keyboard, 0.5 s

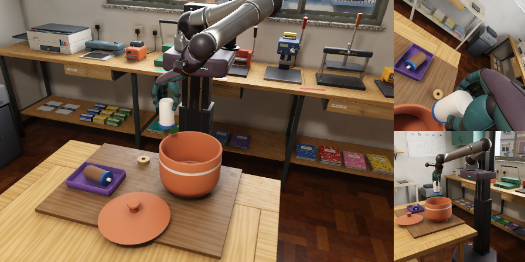R -84 420 916, 0 100 0, -91 0 41, 42, tips 16 20 124, 21 76 125, 4 77 125, -13 70 122, -27 72 109. Base. Camera 717, 2 49 87, 100 -4 0

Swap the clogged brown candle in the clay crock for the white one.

> d65 f9 s45 q50 x14
